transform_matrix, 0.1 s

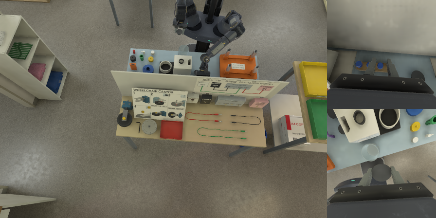R 390 -211 282, 0 1 -100, 0 -100 -1, 52. L 727 83 105, 69 15 -71, 21 -98 0, 30. Base. Camera 1554 13 1570, -34 -11 -93, -29 96 -1
right matrix: 1.000 -0.003 0.000 0.390 -0.003 -1.000 0.005 -0.211 0.000 -0.005 -1.000 0.282; gripper: 0.052
left matrix: 0.693 0.208 0.691 0.727 0.148 -0.978 0.146 0.083 0.706 0.001 -0.708 0.105; gripper: 0.030
base: 0.000 0.000 0.000

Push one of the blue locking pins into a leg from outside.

right gripper: 0.042
left matrix: 0.693 0.208 0.691 0.727 0.148 -0.978 0.146 0.084 0.706 0.001 -0.708 0.098
